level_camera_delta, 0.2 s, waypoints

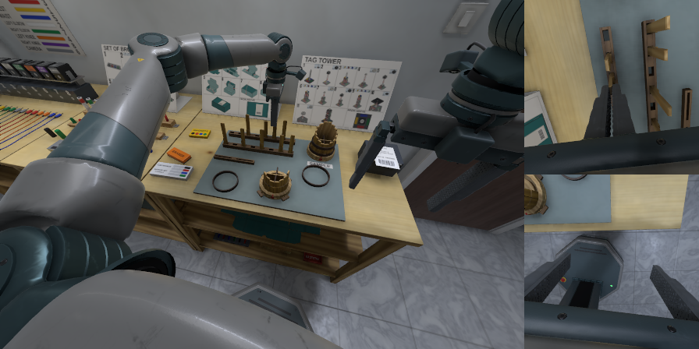R 249 276 192, 0 100 0, 93 0 -38, 128. L 49 415 641, 1 100 -1, -21 0 -98, 4. Base. Camera 520, 0 76 65, 100 0 0

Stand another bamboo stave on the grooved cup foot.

R500500500500500500500 L498439491500506500496 B500500500
